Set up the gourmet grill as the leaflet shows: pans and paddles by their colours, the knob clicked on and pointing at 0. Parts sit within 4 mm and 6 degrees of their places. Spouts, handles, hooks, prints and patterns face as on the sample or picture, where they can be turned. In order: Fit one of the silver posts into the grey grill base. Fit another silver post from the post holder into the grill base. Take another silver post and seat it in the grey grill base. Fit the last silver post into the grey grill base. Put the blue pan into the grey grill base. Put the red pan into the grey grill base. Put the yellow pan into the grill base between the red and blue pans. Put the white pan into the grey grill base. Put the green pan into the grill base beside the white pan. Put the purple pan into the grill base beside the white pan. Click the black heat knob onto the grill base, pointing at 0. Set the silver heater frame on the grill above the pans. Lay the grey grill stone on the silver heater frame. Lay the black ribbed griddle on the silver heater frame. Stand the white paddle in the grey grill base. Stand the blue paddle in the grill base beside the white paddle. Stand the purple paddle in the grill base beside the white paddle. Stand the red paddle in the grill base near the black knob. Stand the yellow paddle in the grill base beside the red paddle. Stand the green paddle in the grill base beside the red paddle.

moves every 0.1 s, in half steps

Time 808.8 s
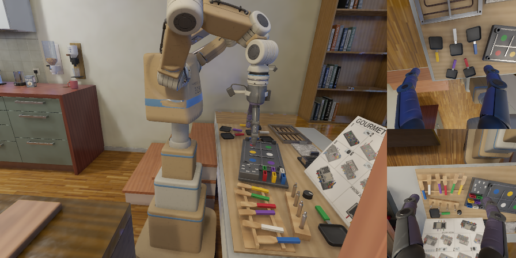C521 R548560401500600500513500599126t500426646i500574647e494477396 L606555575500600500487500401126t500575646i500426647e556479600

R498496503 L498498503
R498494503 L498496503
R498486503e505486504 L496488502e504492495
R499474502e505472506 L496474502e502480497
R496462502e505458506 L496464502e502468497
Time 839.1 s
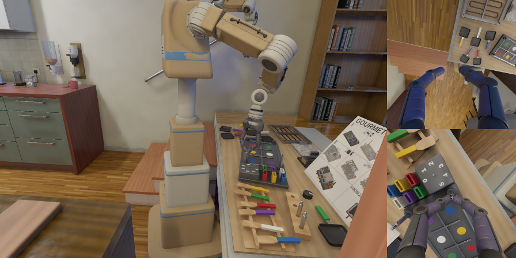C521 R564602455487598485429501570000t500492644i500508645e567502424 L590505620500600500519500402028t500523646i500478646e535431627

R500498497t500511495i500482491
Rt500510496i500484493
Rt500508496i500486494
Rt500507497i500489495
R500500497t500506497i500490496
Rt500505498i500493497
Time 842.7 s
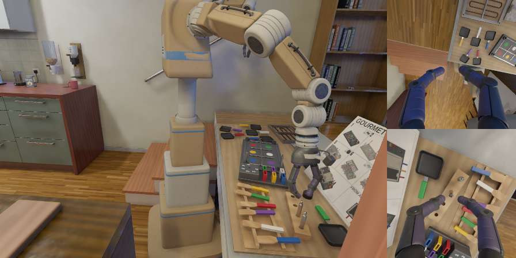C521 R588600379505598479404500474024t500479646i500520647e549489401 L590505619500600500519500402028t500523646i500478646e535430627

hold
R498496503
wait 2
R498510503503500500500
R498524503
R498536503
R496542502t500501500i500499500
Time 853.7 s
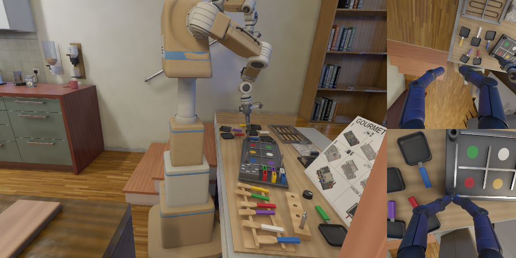C521 R582603524518598491475496403000t500492644i500509644e572504486 L590505620500600500519500402028t500523646i500478646e535430627

R495498496t500515493i500476488
R495496496t500505498i500491497
Rt500499500i500501500
Rt500497500i500503500
Rt500497499i500504499
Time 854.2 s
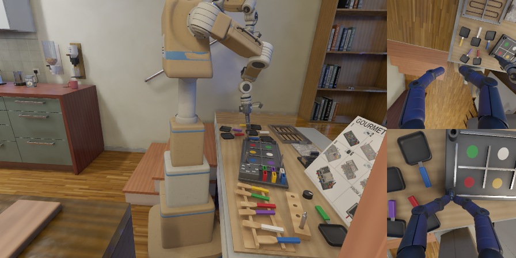C521 R582602524518598492475497403005t500489644i500511645e573504486 L590505620500600500519500402028t500523646i500478646e535430627

R497498498
Rt500498500
Rt500494501i500505501
R498496499t500493502i500505502
Ri500505502
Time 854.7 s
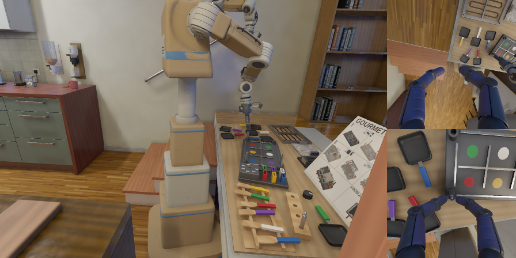C521 R582602524518598492475497403018t500482645i500517645e573504486 L590505620500600500519500402028t500523646i500478646e535430627

R497496498t500497501
Ri500502501
hold
Rt500499500
R500494497
R500478497
R499460492
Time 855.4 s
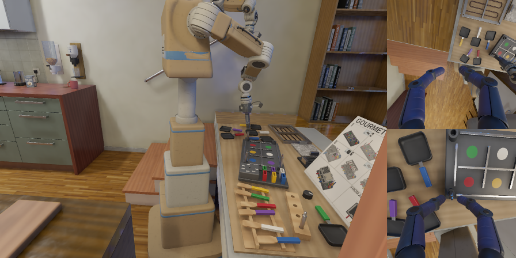C521 R582601524518598492475497403023t500480646i500519647e573503485 L590505620500600500519500402028t500523646i500478646e535430627

R498452463500504500500e527464468
R499454432500508500500e534452448
R501470403500510500500e532464421
R501488388500510500500e523480402
R499502384500510500500e513492400
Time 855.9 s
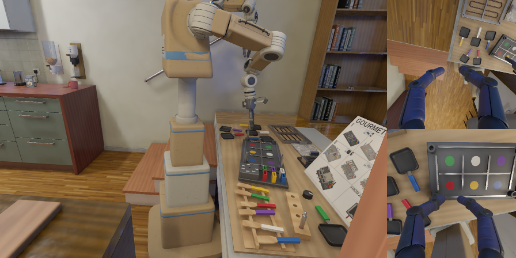C521 R582592506518598492469498405023t500480646i500519647e580495469 L590505620500600500519500402028t500523646i500478646e535430627

R499504382500512500500
R498504386500512500500
R499504384500512500500e482502384
R500504387500510500500e474498388
R501504386500510500500e467488390
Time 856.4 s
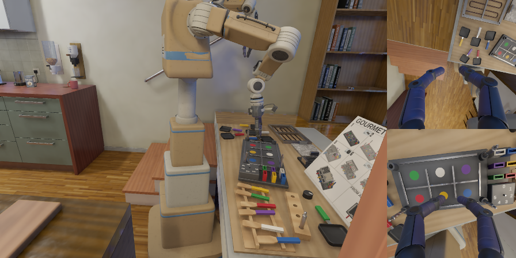C521 R583594476517598490459498409023t500480646i500519647e578494440 L590505620500600500519500402028t500523646i500478646e535430627

R501504386500510500500
R501504386500512500500
R499506384500512500500
R499504389501510498500
R498504386500510497500
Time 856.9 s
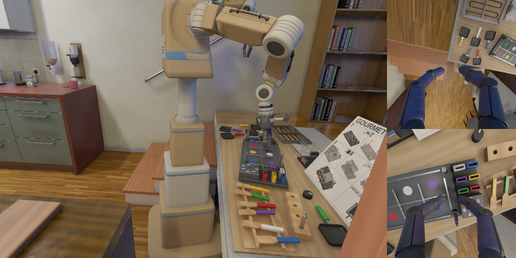C521 R583596446516598489450499413023t500480646i500519647e564489413 L590505619500600500519500402028t500523646i500478646e535430627

R500504390500510497500
R501504388500512500500
R501502388500512500500
R500502390501510498500
R499502389500510497500
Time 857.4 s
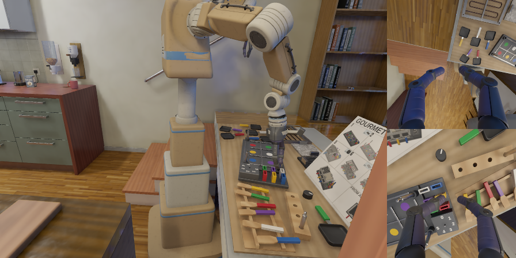C521 R584598416516598488442499419023t500480646i500519647e548485399 L590505619500600500519500402028t500523646i500478646e535430627

R499504389500510497500
R500504387500510500500
R500502390500510500500
R501502388500512497500
R499502392500512497500
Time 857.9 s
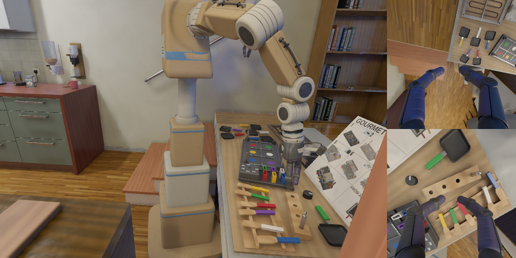C521 R585600386515598487434500425023t500480646i500519647e541485395 L590505619500600500519500402028t500523646i500478646e535430627

R499502399498510499500
R499500419498508499500
R500498447498506499500
R499496474
hold
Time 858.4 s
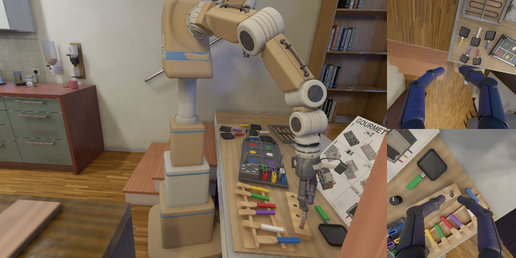C521 R585600367515598486430500429023t500480646i500519647e543488397 L590505619500600500519500402028t500523646i500478646e535430627

hold
hold
hold
hold
R496496505
R497496508
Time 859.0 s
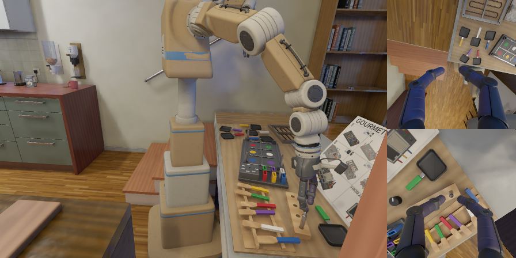C521 R585600367515598486430500429023t500480646i500519647e543488397 L590505619500600500519500402028t500523646i500478646e535430627

hold
hold
hold
R496510502
R495524504
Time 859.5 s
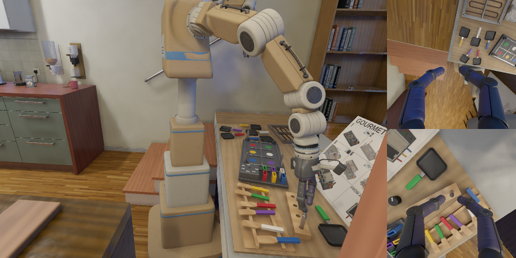C521 R585602368515598486430500429023t500480646i500519647e543489397 L590505619500600500519500402028t500523646i500478646e535430627

R496538502
R497544500500500500500t500503500i500497500
R496536502t500504499i500492498
R496520505t500504500i500495500
R498508503t500504500i500496500
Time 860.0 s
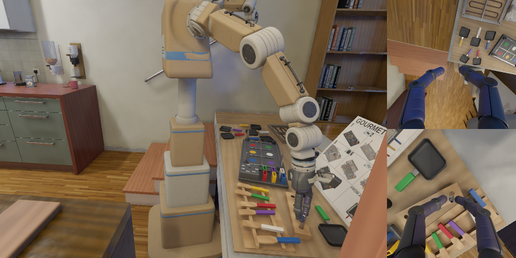C521 R585611368514598486430500429013t500484645i500514646e547498402 L590505619500600500519500402028t500523646i500478646e535430627

Rt500503501i500498501
Rt500504500
Rt500506498i500490496
Rt500512495i500481492
Rt500509496i500484493
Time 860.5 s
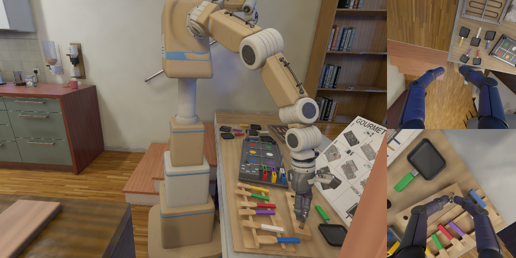C521 R585612368515598486429500429006t500488645i500510646e547499402 L590505619500600500519500402028t500523646i500478646e535430627

R498492503i500487495
R498478503t500507497i500489496
R497456500i500490496
R498426503500496500500t500506498
R499402512500490500500t500509496i500487494
